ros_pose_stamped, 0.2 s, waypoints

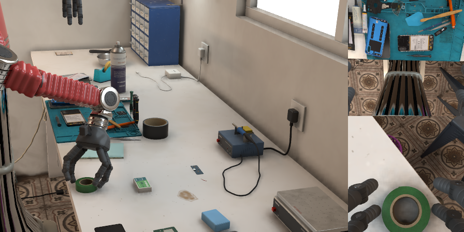R 290 -626 32, -33 -47 -82, -83 56 0, 65, tips 18 -41 147, 18 41 146, -18 41 146, -18 -41 146. L 349 -10 373, 0 0 -100, 0 -100 0, 126, tips 18 74 147, 18 -74 147, -18 -74 147, -18 74 147. Camera 96 -2028 735, 29 89 -34, 95 -30 3
right_pose: {position: {x: 0.2899, y: -0.6265, z: 0.0317}, orientation: {x: 0.446, y: -0.843, z: 0.140, w: 0.267}}
right_gripper: {position: 0.0653}
right_thumb: {thumb_x: 0.0184, thumb_y: -0.0407, thumb_z: 0.1467}
right_index: {index_x: 0.0184, index_y: 0.0407, index_z: 0.1464}
right_middle: {middle_x: -0.0184, middle_y: 0.0407, middle_z: 0.1464}
right_ring: {ring_x: -0.0184, ring_y: -0.0408, ring_z: 0.1464}
left_pose: {position: {x: 0.3491, y: -0.0102, z: 0.3728}, orientation: {x: 1.000, y: 0.000, z: -0.001, w: 0.000}}
left_gripper: {position: 0.1261}
left_thumb: {thumb_x: 0.0184, thumb_y: 0.0740, thumb_z: 0.1466}
left_index: {index_x: 0.0184, index_y: -0.0740, index_z: 0.1466}
left_middle: {middle_x: -0.0184, middle_y: -0.0740, middle_z: 0.1466}
left_ring: {ring_x: -0.0184, ring_y: 0.0741, ring_z: 0.1465}

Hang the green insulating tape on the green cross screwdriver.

right_pose: {position: {x: 0.2905, y: -0.6265, z: 0.0274}, orientation: {x: 0.446, y: -0.843, z: 0.140, w: 0.267}}
right_gripper: {position: 0.0591}
right_thumb: {thumb_x: 0.0184, thumb_y: -0.0384, thumb_z: 0.1467}
right_index: {index_x: 0.0184, index_y: 0.0357, index_z: 0.1464}
right_middle: {middle_x: -0.0184, middle_y: 0.0357, middle_z: 0.1464}
right_ring: {ring_x: -0.0184, ring_y: -0.0358, ring_z: 0.1464}
left_pose: {position: {x: 0.3492, y: -0.0102, z: 0.3727}, orientation: {x: 1.000, y: 0.000, z: -0.001, w: 0.000}}
